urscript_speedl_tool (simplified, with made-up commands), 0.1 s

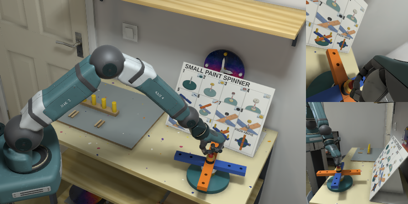R 239 1008 1099, 0 100 0, 97 0 24, 0, tips 18 40 105, 20 50 106, 7 44 64. Camera 1135, 1 57 82, 100 -2 0

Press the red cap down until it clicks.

speedl(in_tool([0.154, -0.093, -0.075, -0.07, 0.05, -0.27]), a=5)
rq_move(227)
set_thumb([0.000, -0.050, 0.001])
set_index([0.000, 0.062, 0.001])
set_middle([0.000, -0.014, 0.006])
